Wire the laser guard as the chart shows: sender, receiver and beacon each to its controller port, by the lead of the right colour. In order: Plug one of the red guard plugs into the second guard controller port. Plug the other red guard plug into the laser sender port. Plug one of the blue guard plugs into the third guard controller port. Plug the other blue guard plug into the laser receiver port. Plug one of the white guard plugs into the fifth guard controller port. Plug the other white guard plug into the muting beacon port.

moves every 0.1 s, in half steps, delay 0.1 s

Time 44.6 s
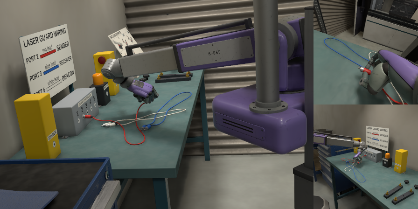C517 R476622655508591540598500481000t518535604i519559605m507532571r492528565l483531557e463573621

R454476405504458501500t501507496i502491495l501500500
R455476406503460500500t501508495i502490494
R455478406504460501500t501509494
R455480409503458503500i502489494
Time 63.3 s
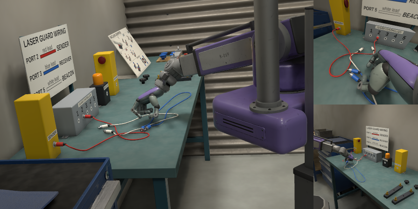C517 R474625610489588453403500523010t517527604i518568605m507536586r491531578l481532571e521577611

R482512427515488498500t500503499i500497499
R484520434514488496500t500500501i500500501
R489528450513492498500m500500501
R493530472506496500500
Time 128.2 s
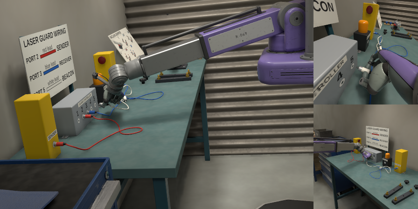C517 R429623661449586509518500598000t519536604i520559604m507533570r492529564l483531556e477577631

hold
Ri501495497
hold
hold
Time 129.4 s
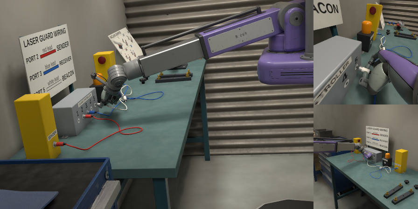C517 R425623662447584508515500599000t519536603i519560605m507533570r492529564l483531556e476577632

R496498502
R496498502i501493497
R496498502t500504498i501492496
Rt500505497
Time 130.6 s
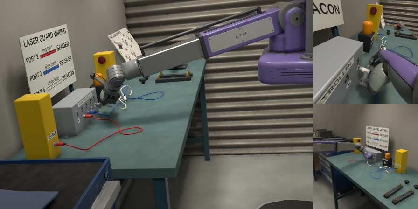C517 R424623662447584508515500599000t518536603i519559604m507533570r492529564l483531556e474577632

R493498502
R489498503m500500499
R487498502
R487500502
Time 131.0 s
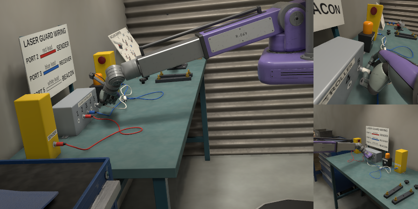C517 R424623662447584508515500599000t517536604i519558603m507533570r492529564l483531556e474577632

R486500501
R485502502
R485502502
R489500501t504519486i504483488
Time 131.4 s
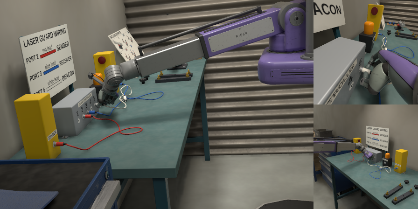C517 R422623662447584508515500599000t516536604i519558603m507533570r492529564l483531556e472577633

hold
R493500499
R500500497
R503500497
R501500499
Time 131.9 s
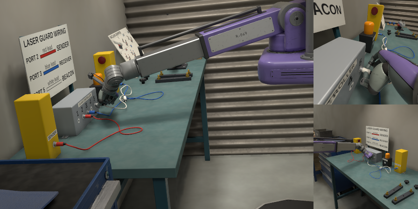C517 R423623662447584508515500599000t517537604i519558603m507532570r492529564l483531556e473577633

Ri504483489
hold
hold
R504498498
R510498498
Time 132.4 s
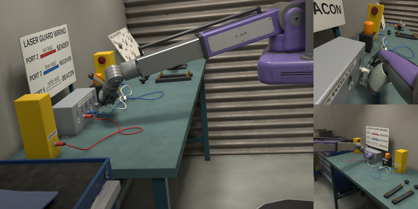C517 R423623662447584508515500599000t518537604i519558603m507532570r492529564l483531556e473577633

hold
hold
hold
R504496501
hold
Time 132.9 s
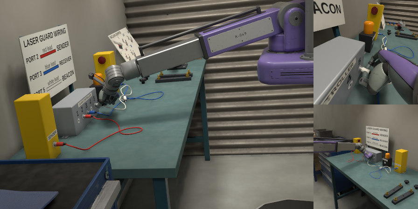C517 R423623662447584508515500599000t519537604i519558604m507532570r492529564l483531556e474577632

hold
hold
R501498501
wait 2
Rt502519485i504483489
Rt502515491i503487493
Rt501505497i501496498r500500499
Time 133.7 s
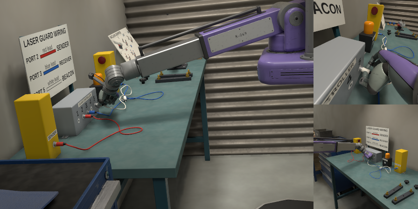C517 R423623662447584508515500599000t519537604i519558604m507532570r492529564l483531556e473577632

Rt500499500i500501500r499500500
Rr499500500
Rt500499500r500500499
Rt500499500i500500499r500500499
Rt500496499i499503500
Rt499493500i499506501m500500503r500500503l500500502
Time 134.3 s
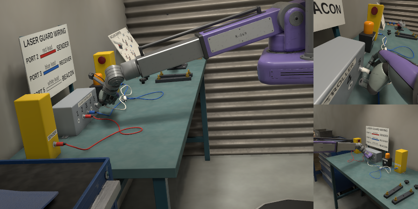C517 R423623662447584508515500599000t519534605i519561604m507532570r492529564l483531557e473577633

Ri499507501m500502511r500499506l500500509
Rt499498500i499503501m500501508r499502509l500500507
Rm500500508l500501509
Ri500499500m499501506r500501504
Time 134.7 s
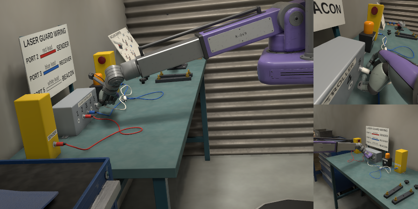C517 R423623662447584508515500599007t518528605i518567605m507533578r492529572l482531564e473577633

Rr500501503l500502505
Rr500501503l500501502
Rm500501503l500501502
Rm500501503l500501502
R508490500500498500500
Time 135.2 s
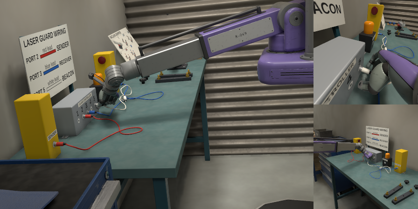C517 R423623662447584508515500599006t517529604i518566605m506534584r491531578l482532569e473577633

R515482498500496500500m500502502
R528464496500494500500
R537446495500488500500
R546436509500476500500t500497500i500502500
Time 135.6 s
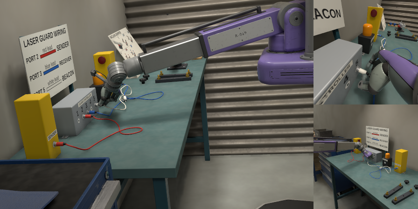C517 R426619661447585506512500599007t517529604i518566605m506536587r491531578l482533570e476575633

R551438530500462503500
R547450556499448501500
R535468572499440501500
R524484584499438501500
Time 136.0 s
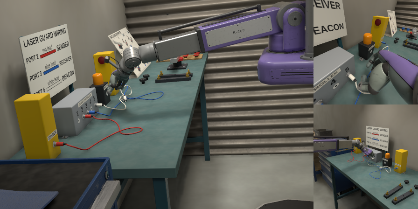C517 R435608667447584491484500599011t517527604i518568605m506537587r491531578l482533570e492565642

R517492588499438501500
R515498588500438500500
R513502590503438500500
R513508590503438500500
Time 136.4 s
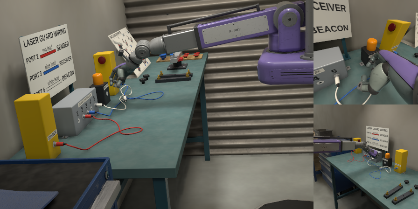C517 R438607683456585470445501584011t517526604i518568605m506537587r491531578l482533570e502563668

R510512590503438497500
R509516586504438498500
R509520583505436497500
R511526580508436497500
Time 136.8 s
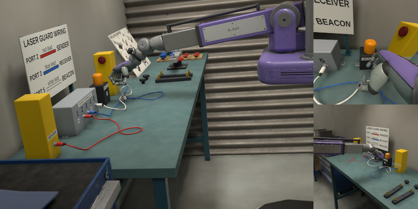C517 R441610699473586458416500554011t517526604i518568605m506537587r491531578l482533570e503565695

R511530577508438497500
R511534572510438498500
R509538565510440498500
R510540546508448500500
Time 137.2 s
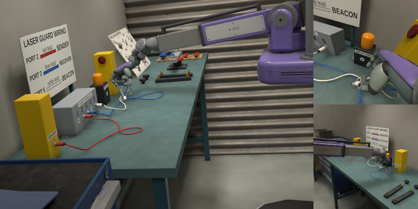C517 R444617713493590456401499515011t517526604i518568605m506537587r491531578l482533570e498569719

R510540525506458500500
R509532505504470498500
R504520496503484500500
R503510494
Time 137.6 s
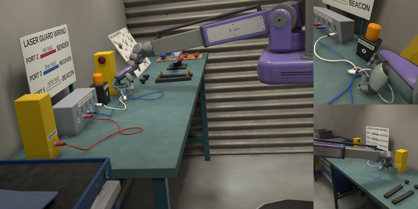C517 R445624718504591459401500489011t517526604i518568605m506537587r491531578l482533570e492575731

R504502496500498500500
hold
hold
R500498500
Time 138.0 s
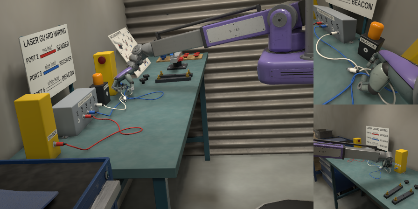C517 R446625717505591460401500487011t517526604i518568605m506537587r491531578l482533570e491576731

hold
hold
hold
hold
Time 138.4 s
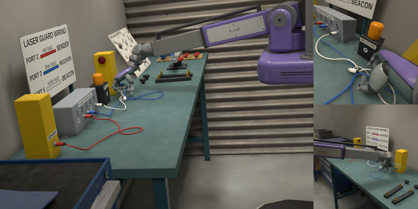C517 R445625717505591460401500487011t517526604i518568605m506537587r491531578l482533570e491576731

hold
R504498498
hold
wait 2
R504498487506496500500t500502500i500499500
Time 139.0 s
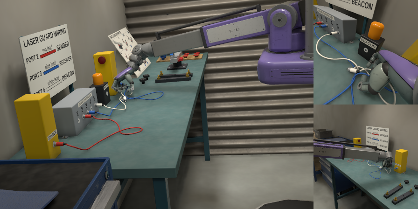C517 R446625717505591460401500487011t517526604i518568605m506537587r491531578l482533570e491576731

R504498474511490502500t500503499i500497499m500499499r500500499l501500500
R506498460517484505500t500502500i500499500m500499500r499500500l501500501
R507500453520482505500t500503499i500497499m500500499r500500499l501500500
R508512456519484503500t500500501i500500501m500501500r500499500l500500501
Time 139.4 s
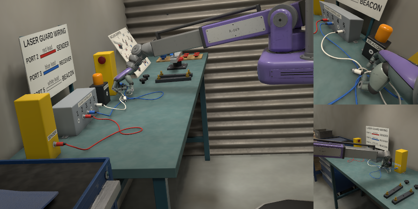C517 R446626712506594468402499480008t518529604i518567605m506536587r491532578l482533570e491575726

R505522464514486502500t500499500r500500499
R503530481509492502500t500499500i500501500m500500501
R504528493
R503520500
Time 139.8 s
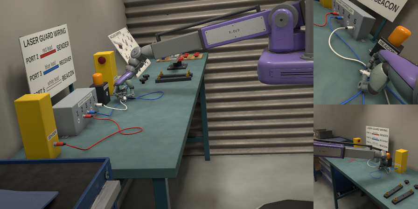C517 R447631706507597477404500472008t517529604i518567605m506536587r491532578l481532570e491577718

R501512501
hold
R503506500i499501501
Rt500502500i499500501
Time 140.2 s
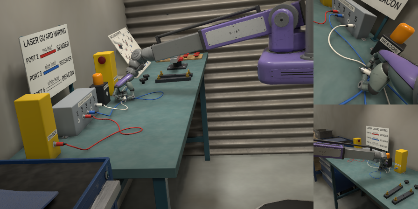C517 R447632706506597477404500472007t517529604i518566604m506536586r491532578l481532570e491579718

R503504500t500505500i500497501
hold
Rt500504500i500496500
Ri500501501
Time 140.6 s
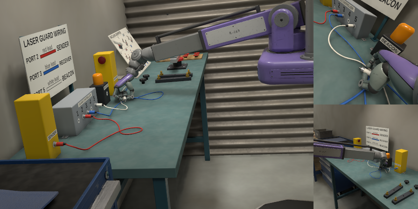C517 R447632706506597477404500472003t518533604i518565604m507536586r491532578l481532570e491579718

Rt500500499i500498500m500501500l501500500
Rt500503497i501494498m500499497r500499496l501499497
Rt501508496i502490496m500498496l502499496
Rt501509496i502489495m500498496r500499496
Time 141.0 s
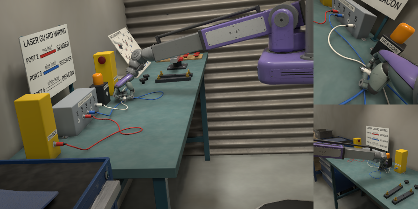C517 R447633706506597477404500472000t518534603i519562603m507536585r491531576l482532569e491579718

Rt501509497m500498496r500499496l502500496
R503500500i501492497m500498496r500499496l502500496
R503492500m500499496r500499496
R503482500t501509496i502491496m500499496r500499496l501499496
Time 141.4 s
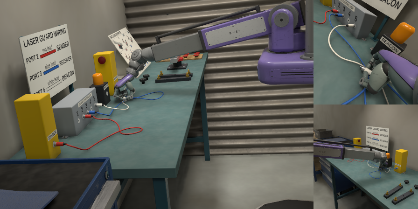C517 R447633706506597477404500472000t518537603i519560603m507533579r491530572l483531563e491579718

R503470500i502490495m500499496r500499496l500499496
R501462501t501509495m500499496r500499496
R501462501m500499496r500499496l500500498
R503470500m500500496r500500496l500501498
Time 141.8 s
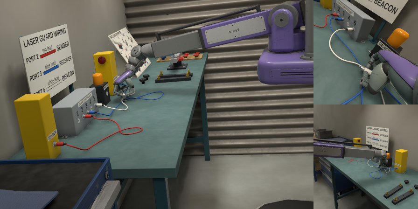C517 R447627706507597477404500472000t518537603i519560604m507532575r492529568l483530559e491575717

R503482500
R501490501
Rm500501498r500500497l501500500
hold
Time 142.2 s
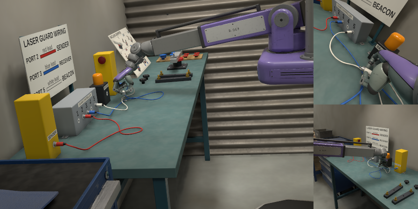C517 R447624706507597477404500472000t517537603i519560604m507532571r492529566l483531557e491572717

hold
R503492500499510499500
R503486500496524499500
R504478498493538499500
R504474498490550499500
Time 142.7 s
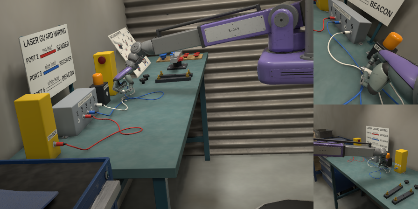C517 R447623706506597475402500479000t517537603i519560604m507533570r492528564l483531556e492571717

R504472498489558501500
R504470498487562502500
R504470498489562503500
R504472498489564503500
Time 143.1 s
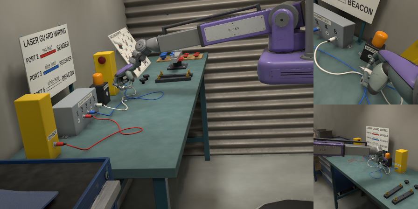C517 R447618706495594467401500516000t517537603i519560604m507533570r492528564l483531556e499568710

R504480496490562505500
R504484496493564505500
R505490494495564506500
R505496494496564504500
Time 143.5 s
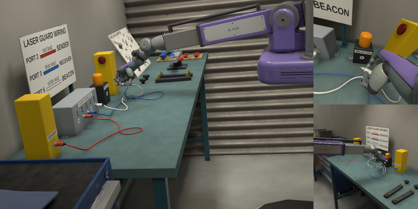C517 R447614705478592466417501555000t517537603i519560604m507533570r492528564l483531556e505565700

R504506493497564503500
R501512493499566501500
R498518493500566503500
R494522495501564501500
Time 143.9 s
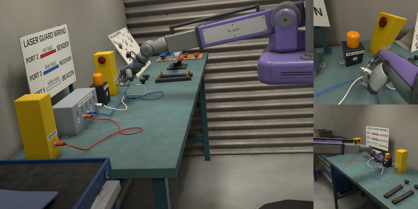C517 R447615704464590476448501585000t517537603i519560604m507533570r492528564l483531556e506566686

R484526497501564501500
R472526499501562501500
R459524504501552501500
R454520507501538499500
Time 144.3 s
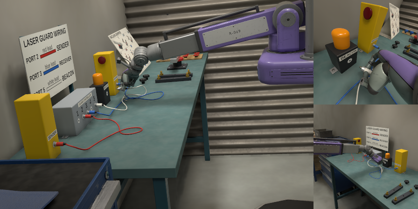C517 R443619704455589493488501599000t517537603i519560604m507533570r492528564l483531556e497571675

R462514506501524499500
R478508504501514499500
R492504500
R499500501
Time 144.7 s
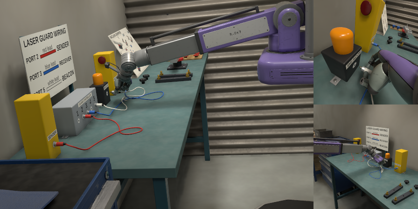C517 R436623706455589503507500600000t517537603i519560604m507533570r492528564l483531556e484574672

R501498501
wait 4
R499498501499500501500
R493500502499498504500
R487500502
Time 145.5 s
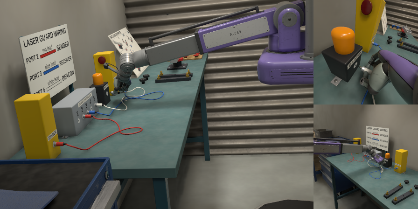C517 R435623706455589503508500600000t517537603i519560604m507533570r492528564l483531556e483575672

R487500502
R489498503
R492498503
R493496502
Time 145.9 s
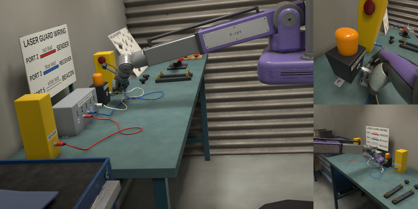C517 R432623706454589502507501600000t517537603i519560604m507533570r492528564l483531556e481575672

R495496503
R493496502
R493498502
hold
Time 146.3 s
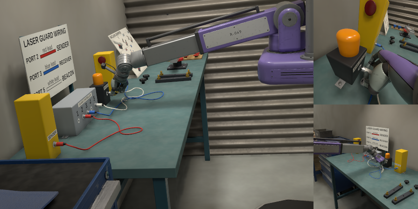C517 R431623706454589503507501600000t515537602i519560604m507533570r492528564l483531556e480575673

hold
hold
R501498499
R508498497t505509496
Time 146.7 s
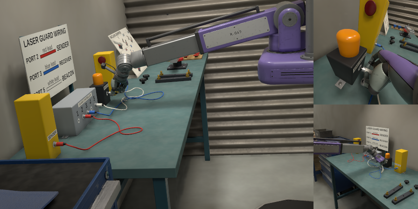C517 R431623706454589503507501600000t515537602i519560604m507533570r492528564l483531556e480575673

R517500496500500500500
R520500496
R515498498
hold
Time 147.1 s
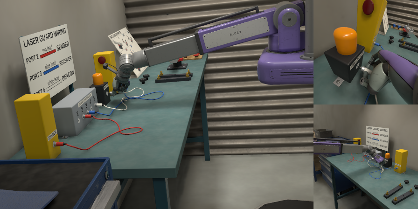C517 R434623706454589503507501600000t518537603i519560604m507533570r492528564l483531556e482575672

hold
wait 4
R499498504500502497500
R495500506
R492500506
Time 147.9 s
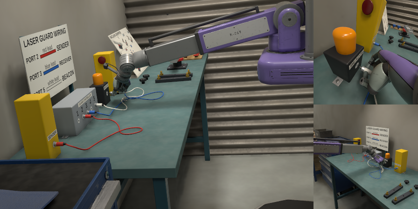C517 R434623706454589503507501600000t518537603i519560604m507533570r492528564l483531556e482575672

R490500505
R492498503
R493498502
R494496500
